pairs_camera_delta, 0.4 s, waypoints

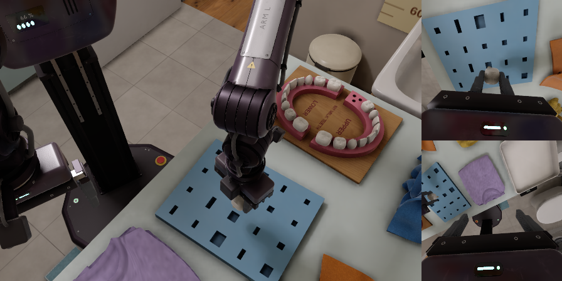R -221 106 536, 2 57 82, -87 41 -27, 110. L 61 121 793, 1 57 82, 65 62 -44, 32. Base. Camera 831, -1 -57 -82

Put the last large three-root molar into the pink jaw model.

R: position x=+2 y=+0 z=+0 rotation rx=+0.0 ry=-0.1 rz=+0.1 | L: position x=+100 y=-83 z=+57 rotation rx=+0.7 ry=+15.1 rz=+22.1 grip=-31 | base forward=+0 left=+0 turn_left=+0.0
